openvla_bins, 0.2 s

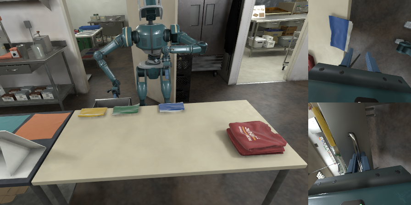R -361 -15 1576, 5 83 -56, 3 56 83, 12. L 101 -200 1370, 6 98 21, -1 -21 98, 39. Base. Camera 1524, -5 -85 -53

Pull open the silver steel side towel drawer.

128 126 131 128 128 128 0 128 128 128 128 128 128 90 128 128 128
